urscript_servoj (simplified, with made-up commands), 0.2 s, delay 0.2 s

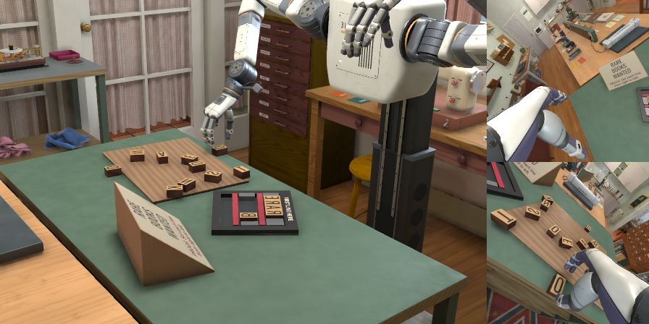R joints 38 103 -92 134 -2 -30 91, 309 -401 59, 0 0 -100, 100 0 0, 52, tips 15 14 125, 24 80 126, 7 80 125, -10 40 66, -21 39 59. L joints 115 70 -72 108 88 -98 37, 478 347 500, 0 0 -100, -100 0 0, 96, tips 15 12 123, 21 -106 124, 4 -106 125, -13 -107 122, -28 -104 102. Torso joints 798. Base. Camera 1409 1172 744, -56 -74 -37, -80 60 1
right: servoj([0.6625, 1.8019, -1.6019, 2.3303, -0.0360, -0.5262, 1.5922])
right: rq_move(118)
right: set_thumb([0.015, 0.014, 0.125])
right: set_index([0.024, 0.080, 0.126])
right: set_middle([0.007, 0.080, 0.125])
right: set_ring([-0.010, 0.040, 0.066])
right: set_little([-0.021, 0.039, 0.059])
left: servoj([2.0079, 1.2216, -1.2494, 1.8870, 1.5418, -1.7113, 0.6535])
left: rq_move(0)
left: set_thumb([0.015, 0.012, 0.123])
left: set_index([0.021, -0.106, 0.124])
left: set_middle([0.004, -0.106, 0.125])
left: set_ring([-0.013, -0.107, 0.122])
left: set_little([-0.028, -0.104, 0.102])
set_torso([0.798])
set_base([0.000, 0.000, 0.0000])

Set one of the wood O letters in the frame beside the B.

right: servoj([0.6553, 1.7930, -1.6012, 2.3135, -0.0312, -0.5135, 1.5827])
right: rq_move(117)
right: set_thumb([0.015, 0.013, 0.125])
right: set_middle([0.007, 0.081, 0.125])
right: set_ring([-0.010, 0.041, 0.065])
left: servoj([2.0079, 1.2205, -1.2497, 1.8865, 1.5414, -1.7117, 0.6535])
